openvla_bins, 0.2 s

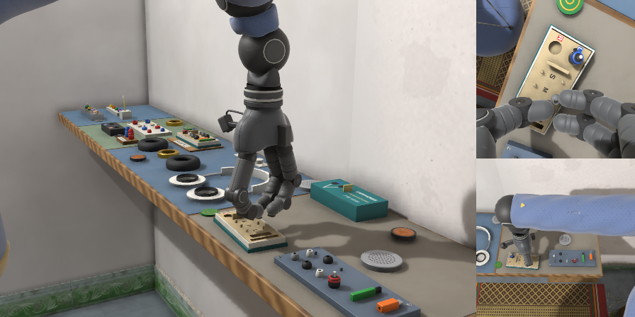R 39 90 922, 0 96 27, 67 -20 72, 2, tips 0 -14 159, 15 13 161, -15 8 159. Camera 361, 0 -97 -26

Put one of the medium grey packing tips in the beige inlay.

129 129 129 128 128 128 0 128 128 128 128 128 128 128 128 128
